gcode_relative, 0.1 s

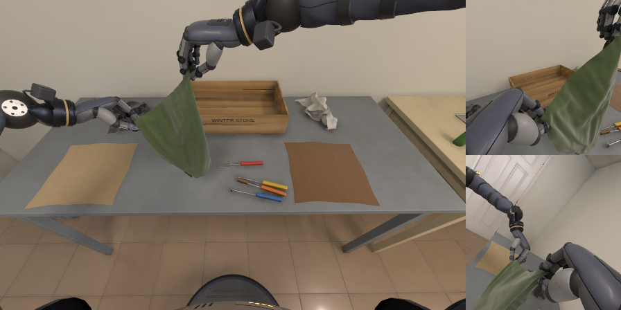R 525 91 417, 9 44 -89, 16 88 45, 0, tips 15 47 121, 21 57 125, 4 54 125, -12 51 122, -27 53 109. L 515 269 274, -1 -62 -78, -96 21 -16, 0, tips 14 -47 122, 21 -56 126, 4 -54 124, -12 -49 122, -27 -51 110. Base. Head 0 50. Camera 127 1 615, 64 0 -77, 0 -100 0

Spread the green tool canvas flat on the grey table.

T1 G91 G1 X8.8 Y-1.1 Z-3.9 A0.1 B0.8 C-3.9 S0.0
T2 G91 G1 X9.2 Y6.6 Z5.5 A1.5 B-1.6 C-0.3 S0.0
